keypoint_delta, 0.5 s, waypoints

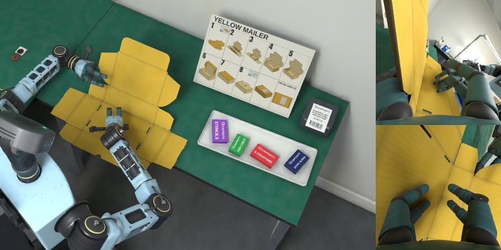R -214 1658 1015, -7 64 76, -6 -77 64, 34, tips 18 -25 131, 19 26 131, -19 26 131, -19 -25 131. L -253 1576 1140, 85 -2 -52, -39 -69 -61, 62, tips 19 25 131, 19 -53 130, -19 -60 131, -19 27 132. Base. Camera 1692, 4 86 51, 100 -4 0

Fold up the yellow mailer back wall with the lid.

R500506500502509492501493506t500489501i500500500m500500500r500486501 L492484472471637495438527428t500478491i500542496m500541501r500467486 B500500500
